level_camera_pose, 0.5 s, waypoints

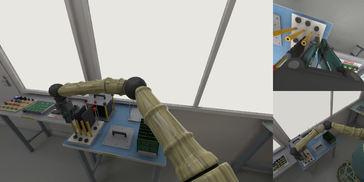R -473 523 539, 0 100 0, -98 0 19, 7. Base. Camera 1554, 0 48 88, 100 0 0
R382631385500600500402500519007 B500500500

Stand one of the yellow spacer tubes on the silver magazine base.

R382627385500600500402500519000
